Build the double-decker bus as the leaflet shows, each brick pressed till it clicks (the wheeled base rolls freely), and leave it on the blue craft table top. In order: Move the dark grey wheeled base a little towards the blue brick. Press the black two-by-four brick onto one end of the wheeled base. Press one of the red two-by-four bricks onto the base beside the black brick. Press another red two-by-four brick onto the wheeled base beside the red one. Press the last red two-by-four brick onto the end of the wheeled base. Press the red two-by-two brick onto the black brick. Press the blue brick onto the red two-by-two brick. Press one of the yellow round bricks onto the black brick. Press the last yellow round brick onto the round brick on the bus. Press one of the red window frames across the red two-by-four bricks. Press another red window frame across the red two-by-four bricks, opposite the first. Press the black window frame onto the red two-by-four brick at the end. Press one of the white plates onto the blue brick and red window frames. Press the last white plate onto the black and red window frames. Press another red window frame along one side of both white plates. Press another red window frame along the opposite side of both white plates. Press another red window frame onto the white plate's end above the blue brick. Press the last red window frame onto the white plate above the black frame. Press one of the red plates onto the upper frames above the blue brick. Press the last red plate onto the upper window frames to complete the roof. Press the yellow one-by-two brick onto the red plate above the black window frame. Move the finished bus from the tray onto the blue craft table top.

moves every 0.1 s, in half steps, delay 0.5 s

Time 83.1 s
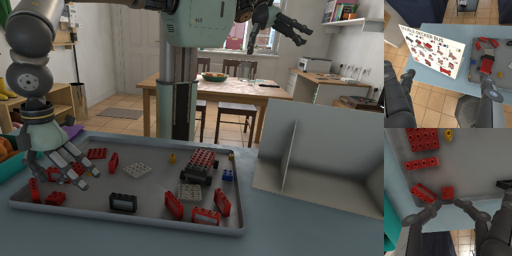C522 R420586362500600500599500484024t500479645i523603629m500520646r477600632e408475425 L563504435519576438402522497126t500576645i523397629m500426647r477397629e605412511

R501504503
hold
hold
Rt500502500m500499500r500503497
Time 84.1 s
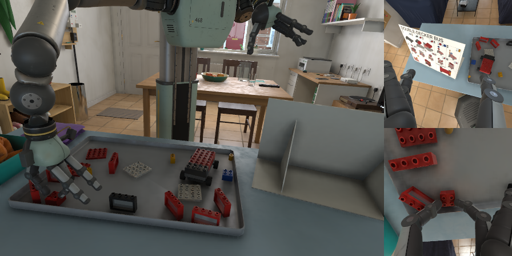C522 R420593362500600500599500484023t500479645i523603629m500520646r477600632e410478423 L563504435519576439402522497126t500576645i523397629m500426647r477397629e605412511

Rt500505500
Rt500505500
Rt500505500
Rt500506500
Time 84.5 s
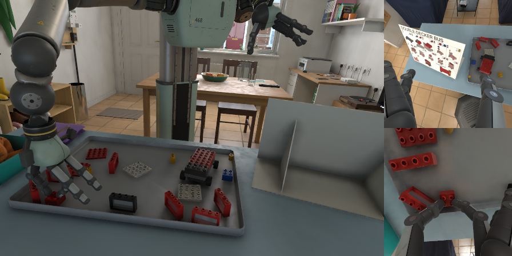C522 R420593362500600500599500484012t500485645i523603629m500514647r477599632e410478423 L563504435519576439402522497126t500576645i523397629m500426647r477397629e605412511

Rt500504498i500499501m500494498
Rt500505497i500496504m500490497r500502499 Lt500498500m500502500
R506490506t500505497i500494505r500500499 L495502504501496507500t500495500m500505500
R514480507t500505497i500494505m500489496r500498501 L491508504501490516500t500492500m500508500
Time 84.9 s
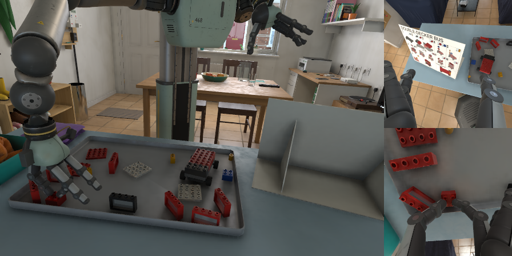C522 R420593362500600500599500484010t500489645i523603629m500516647r477599633e410478423 L563504435519576439402522497126t500576645i523397629m500426647r477397629e605412511

R531468514500502500500t500506497i500495504m500488495r500495504 L486512506499486524500t500490500m500510500
R551460520t500507497i500494505m500487495r500494505 L483514507498482529500t500490500m500511500
R573458529500504500500t500504498i500493505m500491497r500493505 L481516506499480531500t500491500m500511500
R588460535500506500500r500493505 L479514505501480532500t500493500m500510500
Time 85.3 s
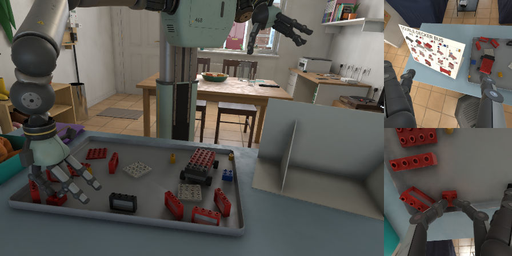C522 R421593362500600500599500485006t500491645i523600631m500515647r477599632e410478423 L562504435519577439402520496126t500573645i523397629m500428647r477397629e605412510

R598466538r500493504 L479514505501480532500t500494500m500504500
R602470538500504500500t500505498i500496502r500493504e518492487 L479514505504480531500t500494499m500504500
R605474542500506500500i500495503e525492482 L479514505504480531500t500503500m500504500
R603476541500506500500i500495503r500495503e535496476 L481512506502480530500t500499500i500502502m500512500r500502502
